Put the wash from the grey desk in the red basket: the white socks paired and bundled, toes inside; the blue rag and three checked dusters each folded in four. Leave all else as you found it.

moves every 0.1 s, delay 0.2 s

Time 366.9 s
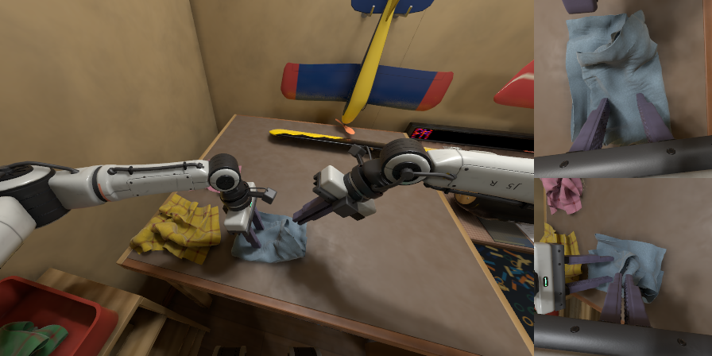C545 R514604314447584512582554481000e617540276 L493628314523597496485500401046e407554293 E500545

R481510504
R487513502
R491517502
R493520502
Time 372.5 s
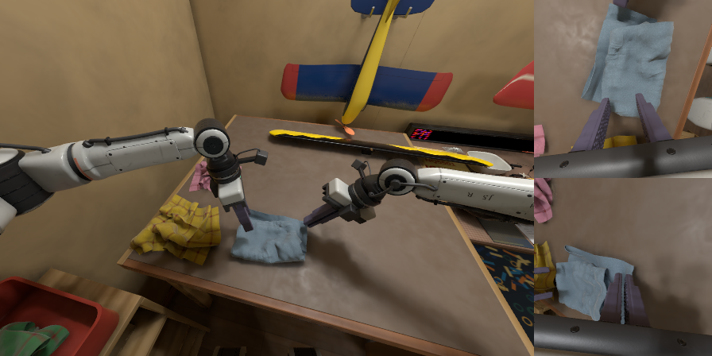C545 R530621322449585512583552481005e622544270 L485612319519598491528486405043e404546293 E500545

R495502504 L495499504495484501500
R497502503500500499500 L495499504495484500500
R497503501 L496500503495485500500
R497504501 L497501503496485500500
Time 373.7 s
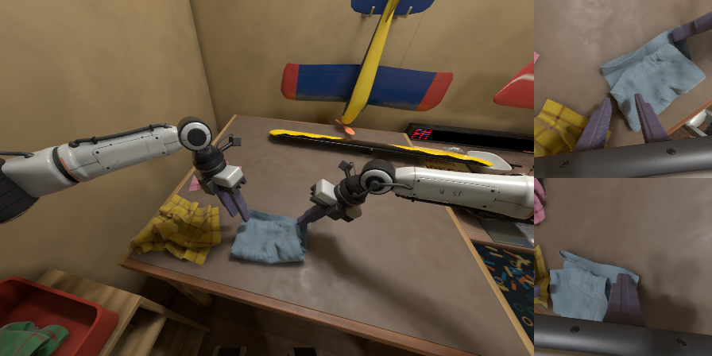C545 R525626324451587511584550480000e617546275 L480614323528595487584469455040e399548290 E500545

R499504501 L499503501498489499500
R499503501 L499502501498491498500
L499501501499495499500
R500501500
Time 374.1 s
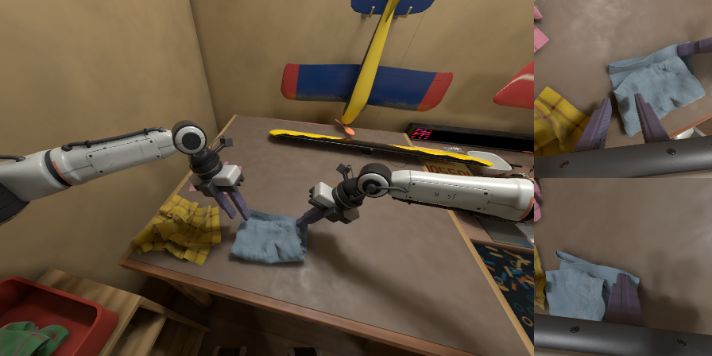C545 R525628325451587511584550480000e616547276 L480615323532594489589466471040e396549288 E500545

hold
hold
L501506499500500500500
L503512498500499500500
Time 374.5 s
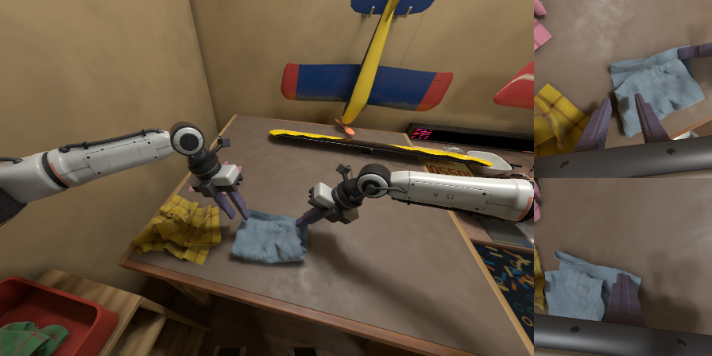C545 R525628325451587511584550480000e616548276 L480615324533594490590466472040e396549288 E500545

L504515498500498500500
L504517498
L504516498500499500500
L503513499500498500486
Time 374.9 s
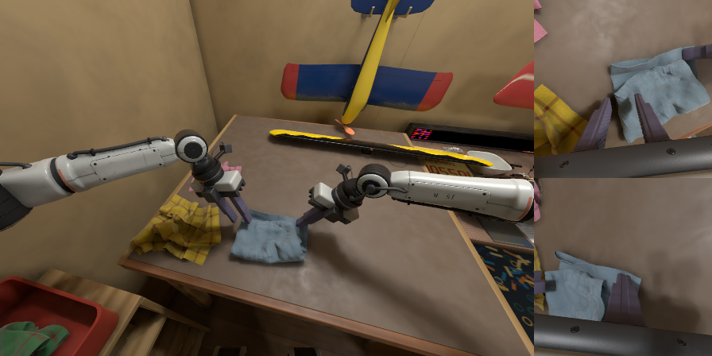C545 R525628325451587511584550480000e616548276 L481621323533594490590466474040e397552288 E500545

L502507500
L501502500500500500473
L501500500
L502500499500500500472
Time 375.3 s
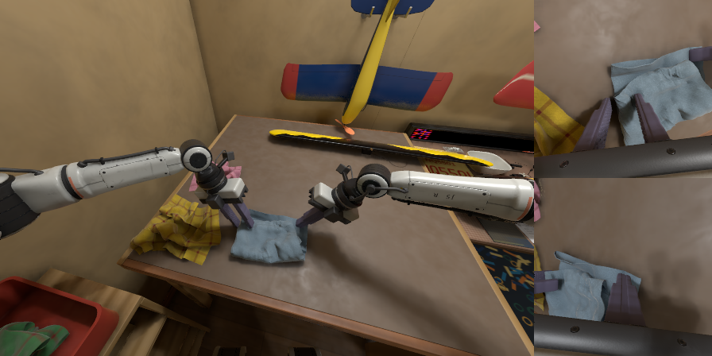C545 R525628325451587511584550480000e616548276 L482625322533594491591466475028e397553288 E500545

hold
L502501500
L501501500
hold
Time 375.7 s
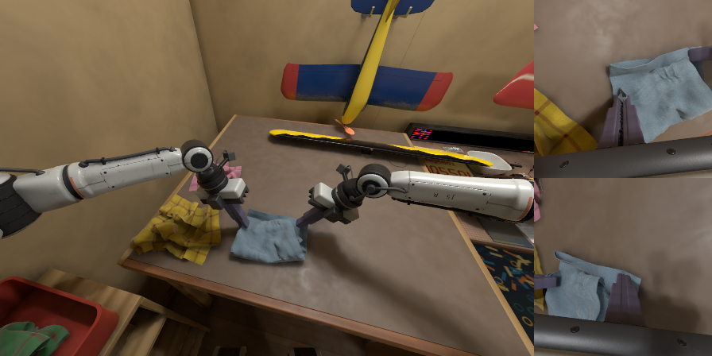C545 R525628325451587511584550480000e616548276 L483625322533594491591466475002e398554288 E500545

hold
hold
L499494499502499499500
L499488497504498498500
L499484496506498497500
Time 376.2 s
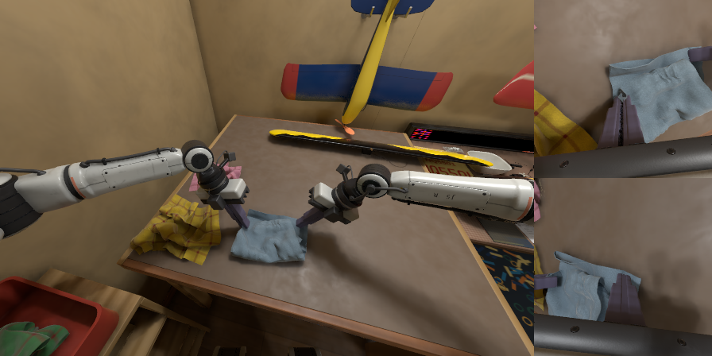C545 R525628325451587511584550480000e616548276 L483624322533594492591466476002e397553288 E500545

R500501500 L498482495506498497500
L497481494506497497500e483490489
L498482493506497496500e483490488
L498483491506498496500
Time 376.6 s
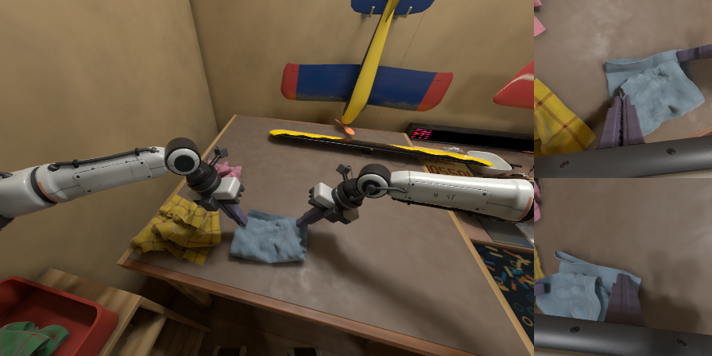C545 R525628325451587511584550480000e616548276 L482615319538592504590464476002e390550284 E500545

L498484489505498496500
L497484487505497495500
L496484485505497494500
L496485484504497494500
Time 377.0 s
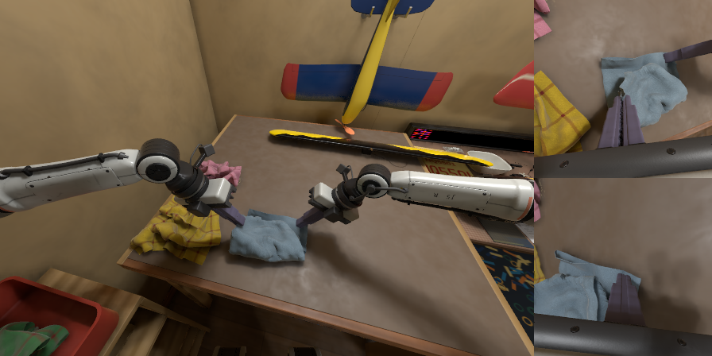C545 R525628325451587511584550480000e616548276 L481609315543589513589460476002e382548277 E500545

L496487484503498494500
L497489486503498495500
L498491490503498496500
L499495494
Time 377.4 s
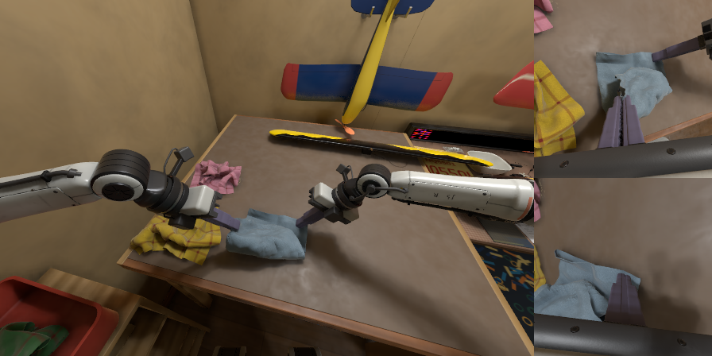C545 R525628325451587511584550480000e616548276 L479602308551584521586454477002e375546268 E500545

hold
hold
hold
hold
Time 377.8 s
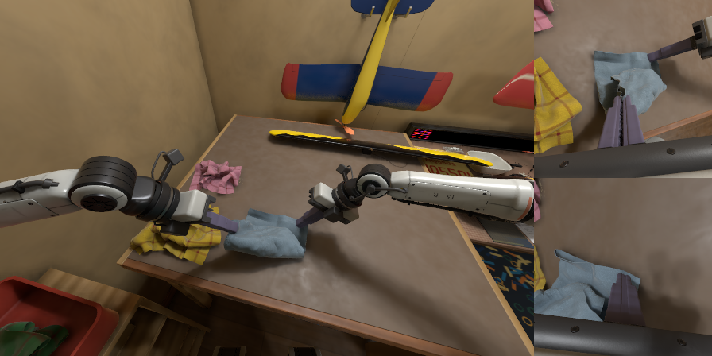C545 R525628325451587511584550480000e616548276 L479601307552583521585453477002e374546266 E500545

L501504505499501502500
L502508510497502503500
L504512514496502505500
R500501500 L504514516496503506500
L504515518495503506500
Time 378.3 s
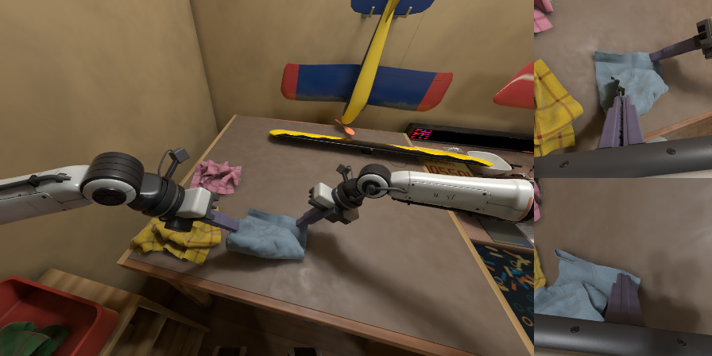C545 R525628325451587511584550480000e616548276 L479604310549585518586455477002e378547271 E500545

L504516518495503506500
L504516516495503505500
L503517514495502504500
L503519513495502504500
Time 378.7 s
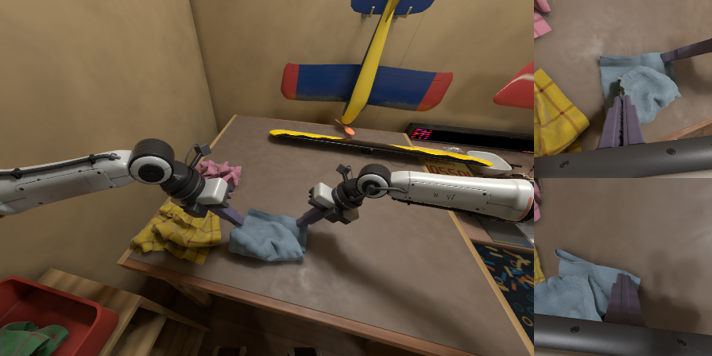C545 R525628325451587511584550480000e616548276 L481611317542591509589461475002e386549281 E500545

L504519513494503504500e519503515
L504519513494503503500
L503519512494502503500
L502517509495501503500
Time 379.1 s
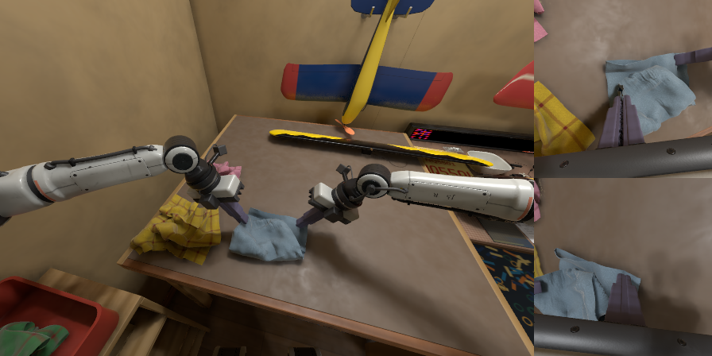C545 R525629325451587511584550480000e616548276 L483620324536593497590464475002e395551287 E500545

L502513507497501502500
L502508504499501501500
hold
L499500501500500500500
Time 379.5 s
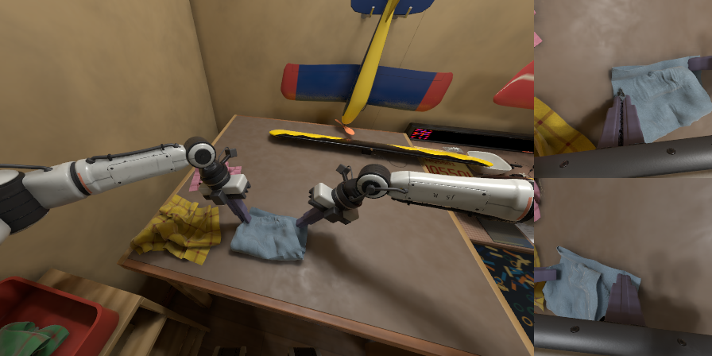C545 R525629325451587511584550480000e616548276 L484626327533594491591466475002e401554290 E500545

hold
hold
L500500500500500500510
L499499500500500500516
